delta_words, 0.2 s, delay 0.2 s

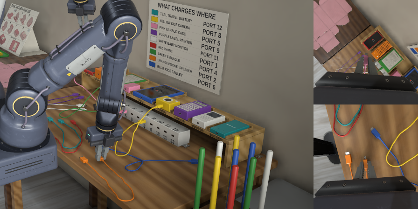R -152 677 1271, -14 96 22, 85 0 53, 11. L -302 354 1863, 3 93 37, 100 0 -9, 13. Base. Camera 696, 2 35 94, 100 -5 0

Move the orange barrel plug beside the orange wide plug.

R down 1 tipaway 0 open 12 L right 0 close 13 B500500500
